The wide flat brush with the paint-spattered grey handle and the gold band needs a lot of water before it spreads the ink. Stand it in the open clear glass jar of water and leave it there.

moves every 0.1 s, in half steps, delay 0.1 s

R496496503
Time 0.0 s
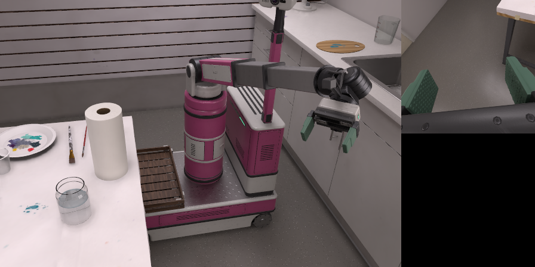C533 R579631438448549430423509563094e595614495

R483496516498502495500
R459496535494504486500
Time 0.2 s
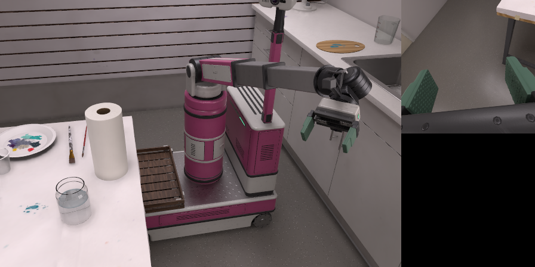C533 R579631438448549430423509563094e595614495

R435498554491506475500
R420498566489506469500
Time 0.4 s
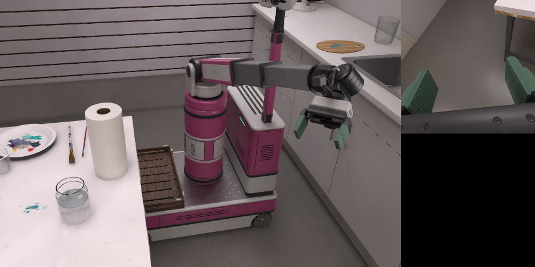C533 R574631443450551430425516564094e591613498

R412498571489508469500
R411498573490510468500
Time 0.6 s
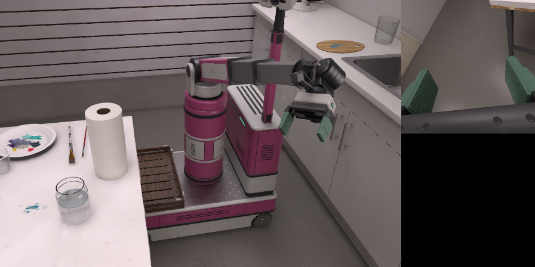C533 R566631450455553429429527565094e581613505

R410500572490510468500
R408498571490510468500
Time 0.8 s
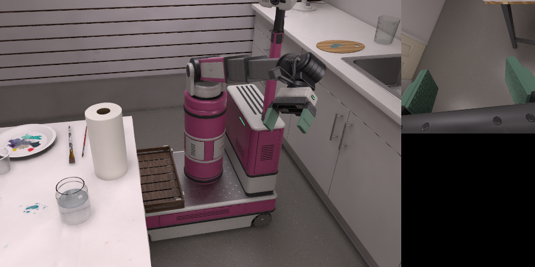C533 R556632457459556428435537567094e571612513

R408498571492510468500
R406500570492512468500
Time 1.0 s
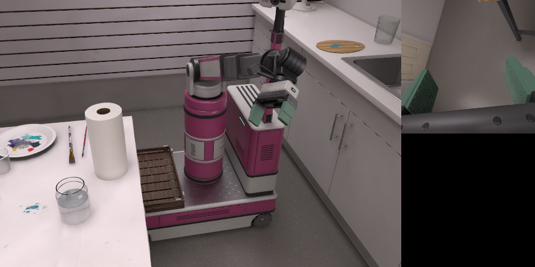C533 R547632464463558428443547567094e561612521

R406500570494512469500
R405500567494512469500
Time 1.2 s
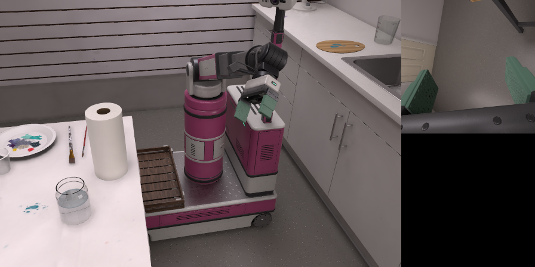C533 R537632472467560428452555568094e550612528

R405502567495512468500
R405502567496512469497
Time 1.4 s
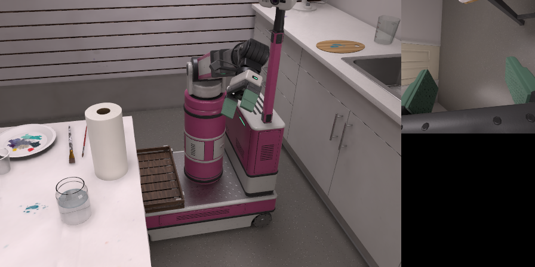C533 R527632478471562428461561569094e540612535

R406502566495514470500
R404502565495514470493
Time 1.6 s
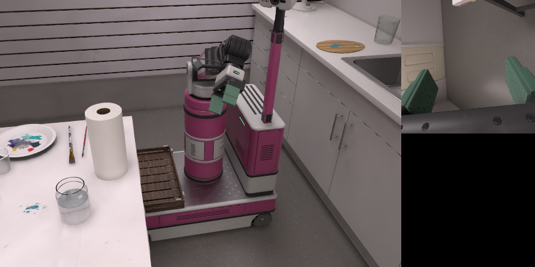C533 R517633485475565428472566569094e529612542

R403502564497514471500
R403504564497514471494
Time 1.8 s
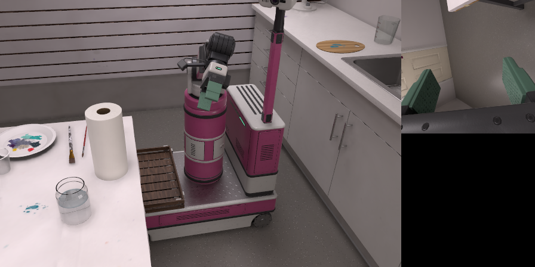C533 R507633492478566428483570569087e519612548

R404506562498514470500
R402506561500516470492
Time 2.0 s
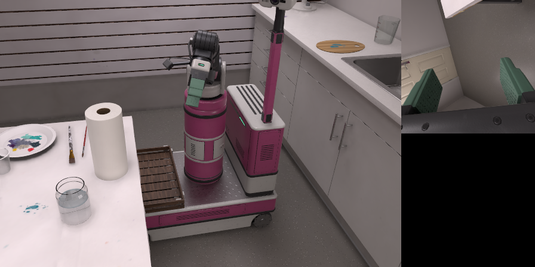C533 R497634498482567428494572569081e509612554

R400506560499516472500
R400508560499516472493
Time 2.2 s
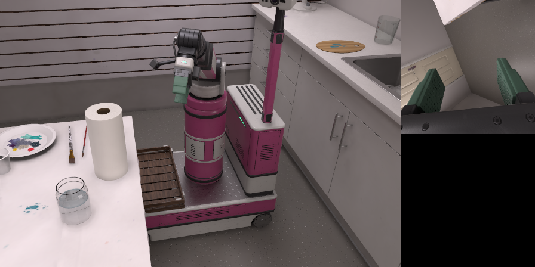C533 R487635504485569429506572569073e499613560

R401510558501516473500
R402512557501516473492
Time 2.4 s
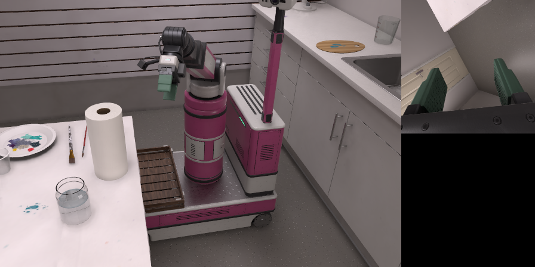C533 R476636511489570430517571568066e489614565

R400512556501516473500
R397514556502516471493
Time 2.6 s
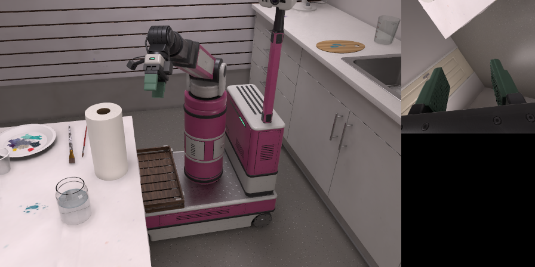C533 R466638516492571430528569567058e479614570

R398516555503518472500
R399518553502518474494
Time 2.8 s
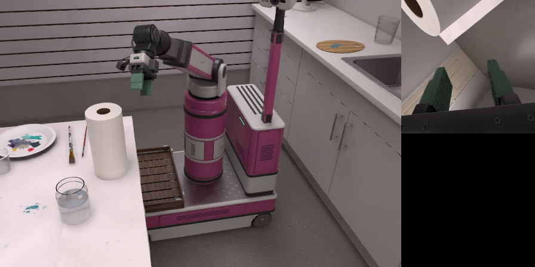C533 R455640522496573431539564566051e468616575

R400520551502518474500
R400522551502516474497
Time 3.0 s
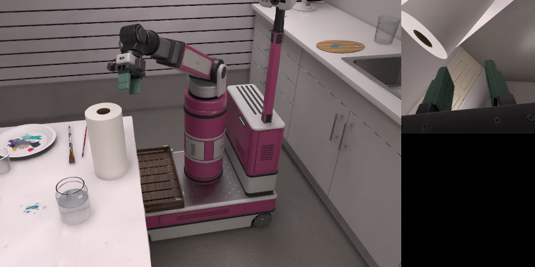C533 R445642527498573432549560563045e458617579

R399526550504516475500
R399530548504518475500
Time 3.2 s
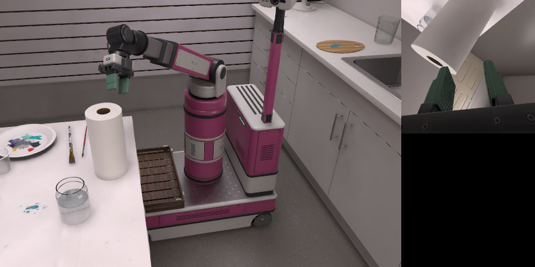C533 R434644532502574433558554561042e448619583

R400534547504518475500
R401538545504518475500
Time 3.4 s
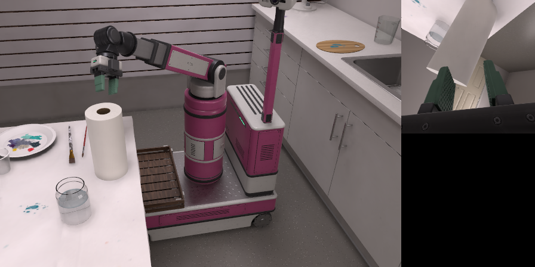C533 R424648537504575434567547557042e438621587

R403546541505518473500
R407552539506518476497
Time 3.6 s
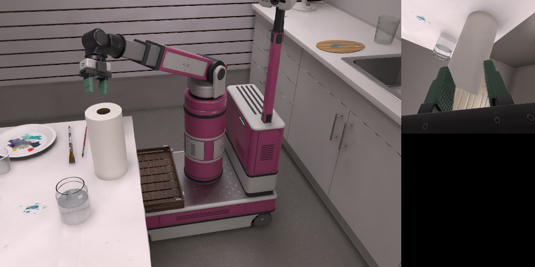C533 R413653542507575435575539553042e428625590

R411558536506518476500
R414566534506518476497
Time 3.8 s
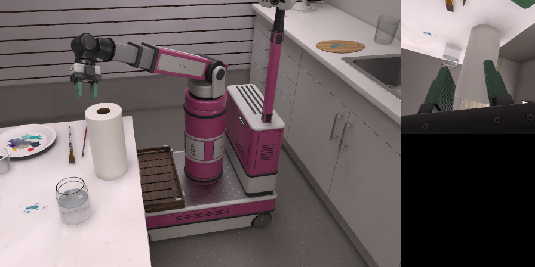C533 R404659546510576436581531549039e418629593

R421574530506518476500
R430580524508518477500
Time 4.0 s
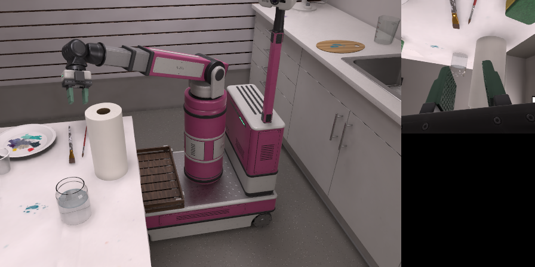C533 R395666549513576436587522544039e409635596

R445582518507516479500
R458580514506514480500
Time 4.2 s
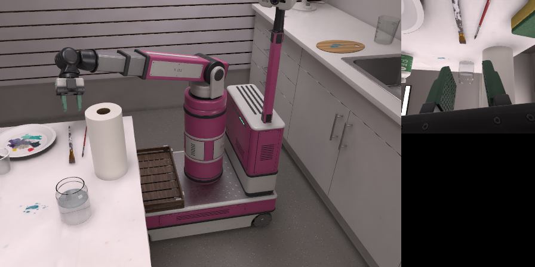C533 R388675551515576437591514539039e401642597

R471572512507514483500
R480564508506512485500
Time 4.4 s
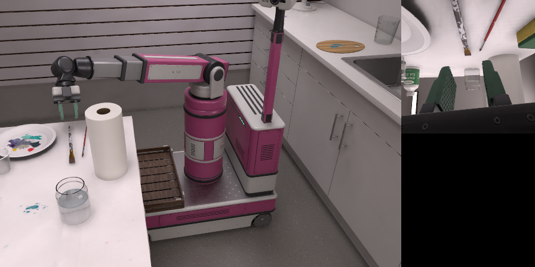C533 R384684552518576438594506535039e396650598

R489544503503508490500
R495520502
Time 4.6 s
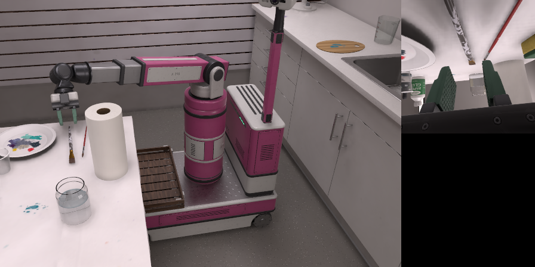C533 R383690553519576439595501531039e393656598

hold
hold
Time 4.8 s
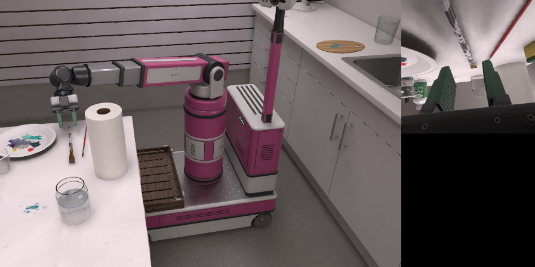C533 R382692553519576439595500530039e393658598

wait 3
R499496502
hold
hold
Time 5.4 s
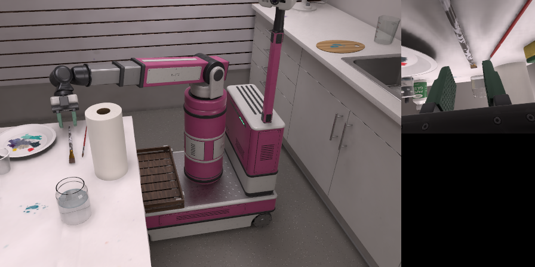C533 R382692553519577439595500530039e393658598

R500500500
R499512497
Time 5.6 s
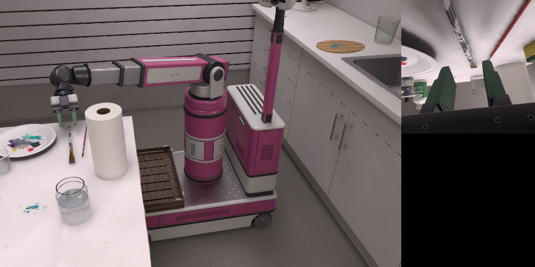C533 R382691553519577439595500530039e393658598

R499524493501500498500
R500530496
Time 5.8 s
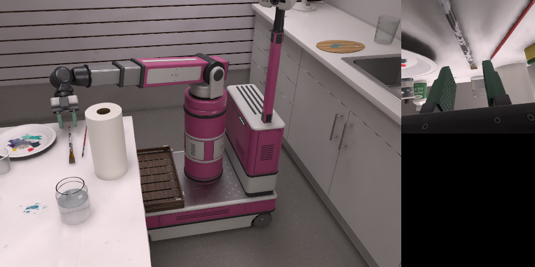C533 R382693553519577439595500530039e393659598

R499528497
R499522502
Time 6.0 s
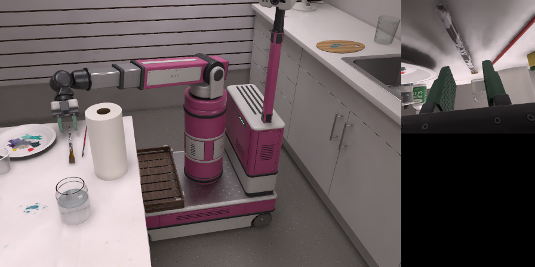C533 R383697552520577439595499530039e393662597

R499518502
hold
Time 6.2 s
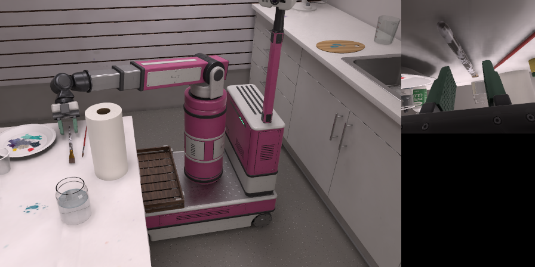C533 R382699552520577439595499530039e393664597

hold
hold
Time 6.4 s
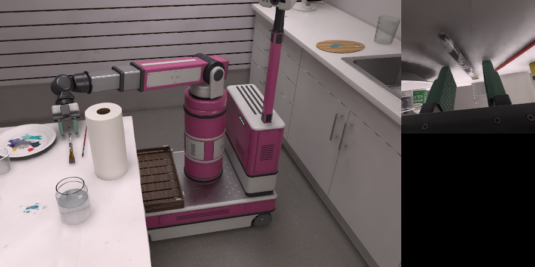C533 R383700552520577439595500530039e393665597

R500498500500500500461
hold
hold
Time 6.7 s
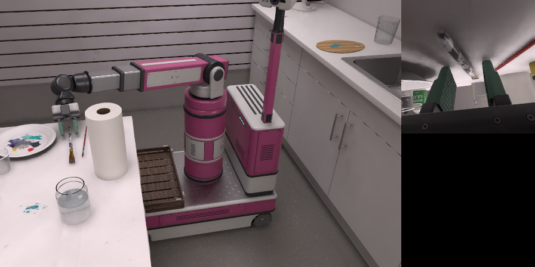C533 R383700552520577439595500530039e393665597

hold
R499498502
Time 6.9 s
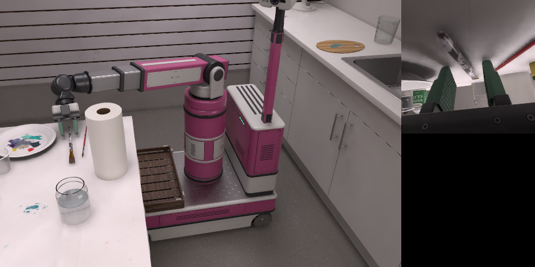C533 R383700552520577439595500530038e393665597

hold
hold
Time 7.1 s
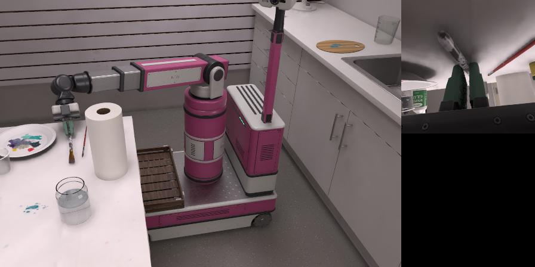C533 R383700552520577439595500530008e393665597

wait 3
R498466499500500504500
R500432496503500511500
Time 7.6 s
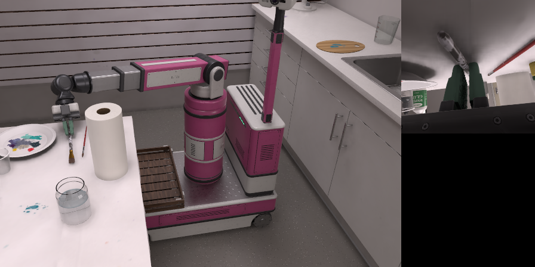C533 R383700552520577439595500530007e393665597

R505408487507496522500
R508398477506494531500
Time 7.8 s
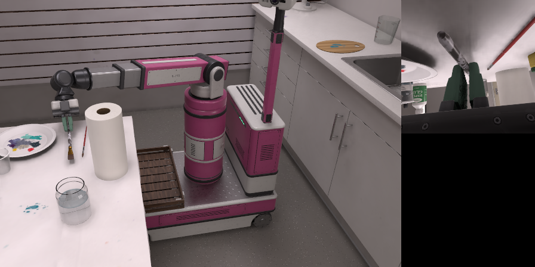C533 R383694551517578440595503530007e394659596

R512396465508494536500
R517400455510492537500
